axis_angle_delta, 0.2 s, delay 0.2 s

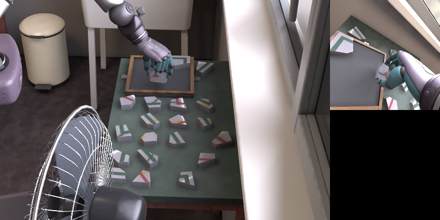R 581 73 70, 1 -1 -100, 86 -50 1, 33, tips 15 14 124, 15 78 125, 6 45 62, -10 43 56, -22 41 51. Base. Camera 235 -1382 1052, 20 77 -60, 97 -24 1

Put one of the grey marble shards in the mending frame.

position: 1.9 11.1 -0.7; rotation: 0.01 0.00 1.00 23.6; gripper: 1.8; thumb: 0.1 1.8 -0.3; index: 0.2 -1.8 -0.3; middle: 0.0 0.0 0.0; ring: 0.0 -0.1 0.0; little: 0.0 0.0 0.0
base: 0.0 0.0 0.0
